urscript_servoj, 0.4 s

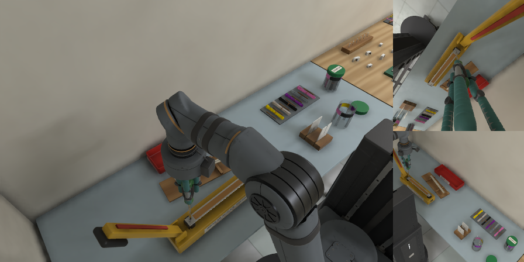R joints -4 88 18 84 -28 93 165, 254 -342 234, 0 0 -100, 99 -12 0, 31. Torso joints 703. Base. Camera 452 -4 924, -38 -54 -75, -80 60 -4
servoj([-0.0762, 1.5387, 0.3081, 1.4702, -0.4915, 1.6283, 2.8822])
rq_move(194)
set_torso([0.703])
set_base([0.000, 0.000, 0.0000])

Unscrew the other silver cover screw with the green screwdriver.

servoj([-0.0885, 1.5489, 0.3250, 1.4885, -0.4714, 1.5799, 2.7832])
rq_move(216)
